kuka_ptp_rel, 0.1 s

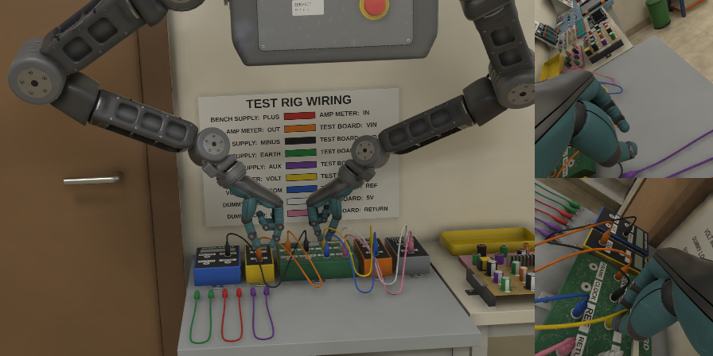R joints 38 35 -89 91 63 -28 -26, 353 -17 78, -2 4 -100, 18 98 3, 0, tips 15 36 124, 17 53 126, 6 44 65, -10 42 58. L joints 24 63 -90 126 48 -31 -24, 149 122 137, -10 0 -99, -1 100 1, 6, tips 15 -32 124, 15 -62 125, 6 -44 74, -10 -40 66. Torso joints 589. Base. Camera -1296 153 610, 97 -3 -23, -4 -100 -4

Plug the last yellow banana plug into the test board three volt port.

R: PTP_REL {A1 0.14, A2 -0.01, A3 0.11, A4 0.20, A5 -0.06, A6 -0.24, A7 0.19}
R: GRIP(9.7)
R: SET_thumb({thumb_x -0.5, thumb_y -4.7, thumb_z 0.9})
R: SET_index({index_x -1.1, index_y 6.5, index_z 0.2})
R: SET_middle({middle_x 0.0, middle_y 0.3, middle_z 1.4})
R: SET_ring({ring_x 0.0, ring_y -0.7, ring_z 2.3})
L: PTP_REL {A1 0.03, A2 0.02, A3 -0.01, A4 -0.03, A5 0.07, A6 0.02, A7 -0.07}
L: GRIP(6.3)
